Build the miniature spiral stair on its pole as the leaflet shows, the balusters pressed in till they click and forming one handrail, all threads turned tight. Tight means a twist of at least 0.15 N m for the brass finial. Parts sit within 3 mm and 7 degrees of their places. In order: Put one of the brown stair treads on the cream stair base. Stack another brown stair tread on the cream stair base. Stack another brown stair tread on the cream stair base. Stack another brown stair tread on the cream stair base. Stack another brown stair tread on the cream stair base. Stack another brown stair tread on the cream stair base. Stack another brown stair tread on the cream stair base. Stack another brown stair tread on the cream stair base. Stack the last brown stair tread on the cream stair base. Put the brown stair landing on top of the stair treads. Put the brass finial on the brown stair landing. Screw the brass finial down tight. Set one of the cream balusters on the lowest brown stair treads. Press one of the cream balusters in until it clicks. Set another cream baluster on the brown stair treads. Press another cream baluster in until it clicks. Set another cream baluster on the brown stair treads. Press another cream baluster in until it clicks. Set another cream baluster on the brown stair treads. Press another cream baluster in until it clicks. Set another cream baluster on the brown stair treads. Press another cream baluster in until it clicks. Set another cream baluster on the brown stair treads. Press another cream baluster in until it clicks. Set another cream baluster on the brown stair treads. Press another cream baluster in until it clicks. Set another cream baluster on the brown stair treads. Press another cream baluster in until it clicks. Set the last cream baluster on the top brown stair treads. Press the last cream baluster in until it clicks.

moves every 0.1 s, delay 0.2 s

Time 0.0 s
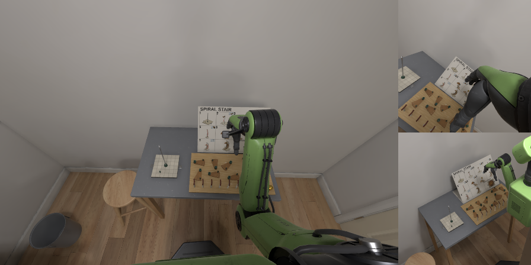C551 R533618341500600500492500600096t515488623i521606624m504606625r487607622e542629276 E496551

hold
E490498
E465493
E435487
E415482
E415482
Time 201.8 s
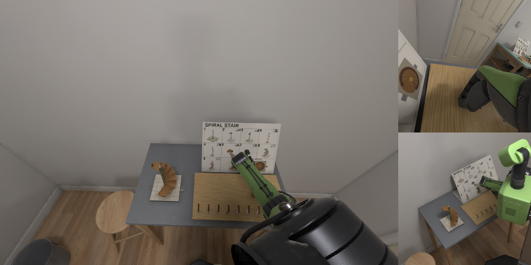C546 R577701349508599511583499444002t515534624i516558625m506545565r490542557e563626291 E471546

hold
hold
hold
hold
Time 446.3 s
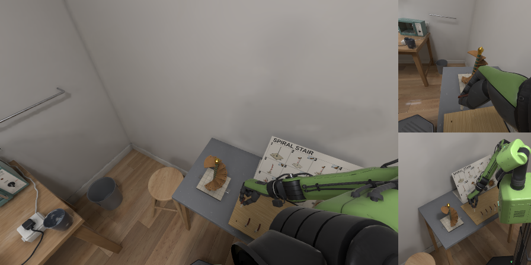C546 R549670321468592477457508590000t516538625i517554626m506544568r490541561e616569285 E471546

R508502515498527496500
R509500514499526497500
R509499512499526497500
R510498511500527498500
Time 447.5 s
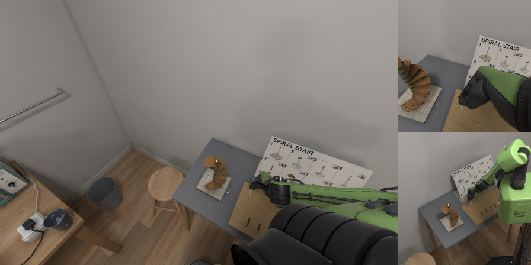C546 R563667334469593517567509574000t516538625i517554626m506544568r490541561e615581274 E471546

R515490497504526500500
R515489495505526499500
R515488494505526499500
R514487493506526499500
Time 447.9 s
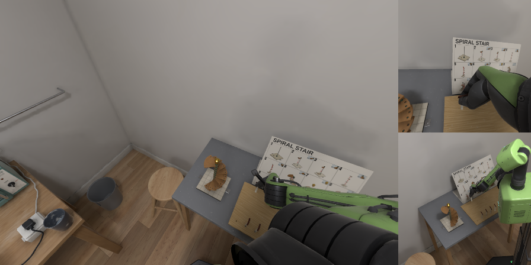C546 R570663334477592531588506547000t516538625i517554626m506544568r490541561e614586271 E471546

R514487491506524499500t500505498i500493498
R512488491505521499500t500506498m500500499r500500499
R509491492504516499500i501492497
R506494495503511499500t501507498i501494498m500501498r500501498
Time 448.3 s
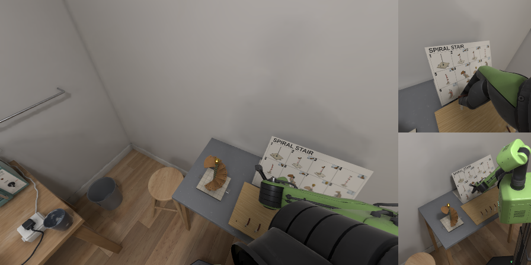C546 R576658330491589545599502514000t515538624i516554626m506544568r490541560e613591268 E471546

R503497498t501505498i501496498r500501499
Rm500500499
Rm500499501r500500501
hold
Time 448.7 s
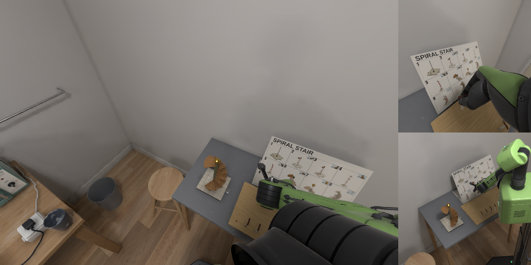C546 R578656329496588548600502505000t516538624i517554626m506544566r490542559e612593267 E471546

B500500502
B500500510
B500500524
B500500539
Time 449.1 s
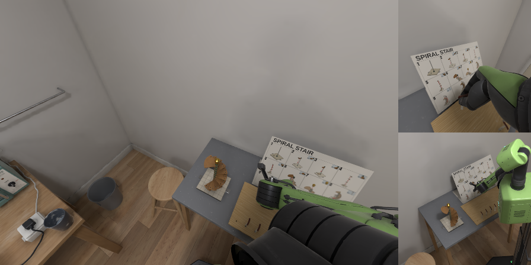C546 R578656329496588548600502505000t516538624i517554626m506544567r490542560e612593267 E471546

R498500501 B500500552
B500500562
B500500569
R499499500 B500500574
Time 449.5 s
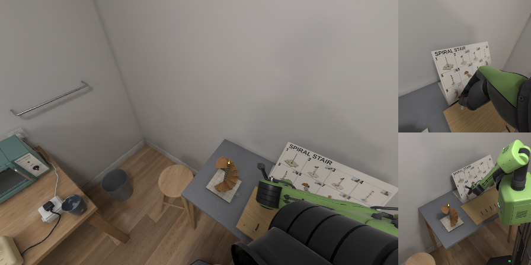C546 R577656329496588547600502505000t516538624i517554626m506544567r490542560e612593267 E471546

B500500575
B500500573
B500500567
B500500558
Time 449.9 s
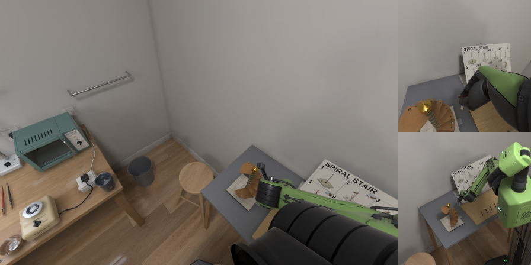C546 R577656329496588547600501505000t516538624i517554626m506544567r490542560e612593267 E471546

B500500547
B500500534
R501500499 B500500520
hold
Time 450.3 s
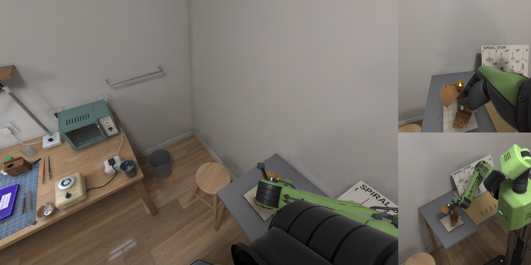C546 R577656329497588547600501505000t516538624i517554626m506544567r490542560e612593266 E471546

R501500499
hold
hold
hold
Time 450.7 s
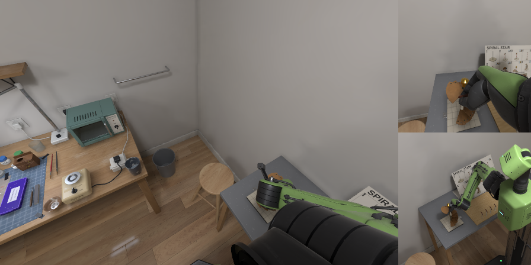C546 R578656329496588548600501505000t516538624i517554626m506544567r490542560e612592267 E471546

hold
R500504500e500504500
R500511500e500511500
R500518500e500519500
R499525500e499524498
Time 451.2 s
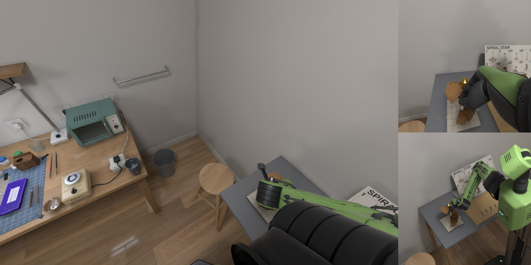C546 R578656329496588548600501505000t516538624i517554626m506544567r490542560e612593267 E471546

R499529500e498527497
R499527499e499526498
R499524499e500523499
R499524499e500523500
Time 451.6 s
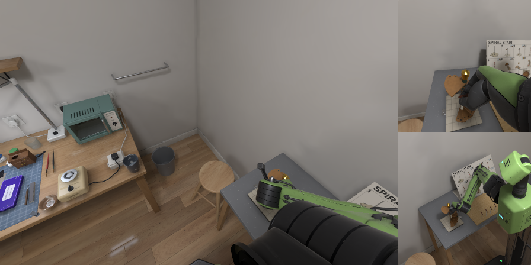C546 R578658329496588547600502505000t516538624i517554626m506544567r490542560e611593267 E471546

R499523500e500523500
R499520500e500522501
R499514500e501517503
hold
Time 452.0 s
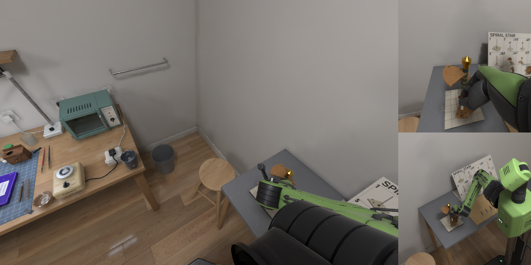C546 R578657329496588547600502505000t516538624i517554626m506544567r490542560e612594267 E471546

hold
R500500500
hold
hold
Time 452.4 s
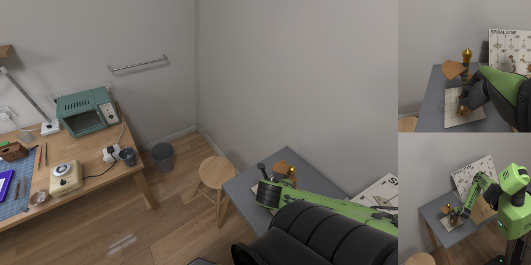C546 R578656329496588548600501505000t516538624i517554626m506544567r490542560e612592267 E471546

hold
R500505500e500505500
R500513500e500513500
R500520499e500520500
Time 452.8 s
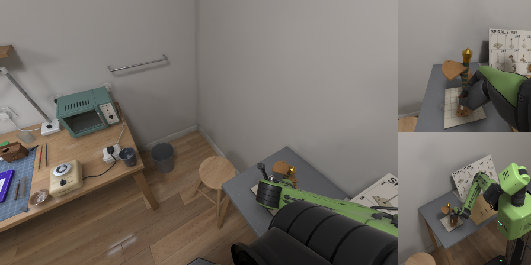C546 R578656329496588548600501505000t516538624i517554626m506544567r490542560e612593267 E471546

R500521500e500522500
R499516500e500517500
R499507500
hold
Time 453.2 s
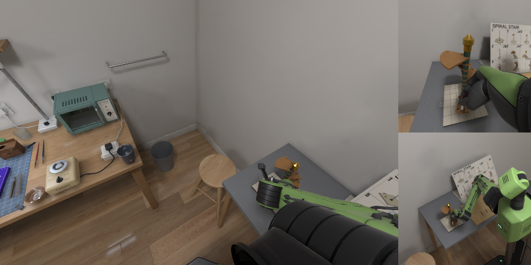C546 R578656329496588548600501505000t516538624i517554626m506544567r490542560e612592267 E471546

hold
hold
R500500499
hold
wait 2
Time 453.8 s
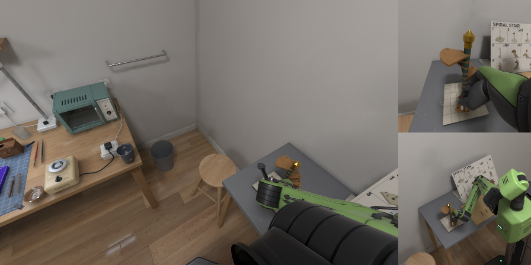C546 R578656329496588548600501505000t516538624i517554626m506544567r490542560e612592267 E471546

R500502500
R500505500e500505500
R500507500e500508501
hold
R499501500
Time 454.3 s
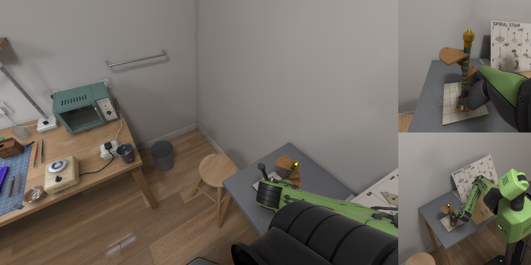C546 R578656329496588548600501505000t516538624i517554626m506544567r490542560e612593267 E471546

hold
hold
Rt501504499i500496499
Rt500502500i500498500
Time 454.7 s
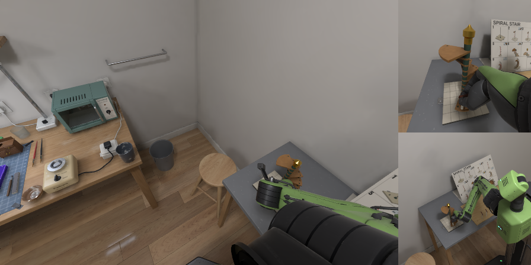C546 R578656329496588548600501505000t516538624i517554626m506544567r490542560e612592267 E471546

Rt500499500i500501500
Rt500498500i500502500
Rt500497500i500503500
Rt500496500i500504500
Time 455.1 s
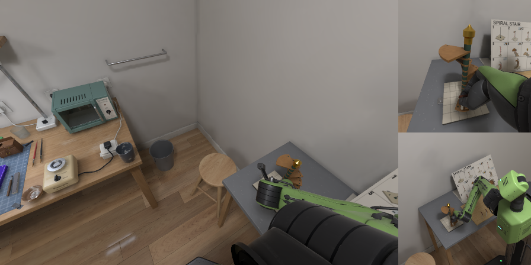C546 R578656329496588548600501505000t516537624i516555626m506544567r490542560e612592267 E471546

Rt500495500i499507500m500500502r500499502
Rm500500504r500499504
Rm500500505r500499505
Rm500499503
